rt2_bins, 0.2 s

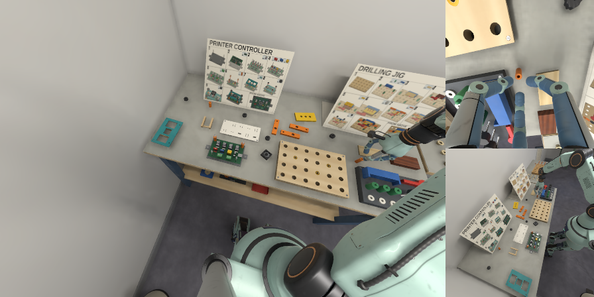R 470 -324 69, 0 1 -100, 75 -66 -1, 26, tips 0 -21 147, 18 11 147, -18 11 147. Base. Camera 32 227 669, 44 13 -89, 28 -96 0

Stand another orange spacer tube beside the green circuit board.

0 128 128 126 128 128 128 207 128 128 128 128 128 128 128 128 128 128 128 128
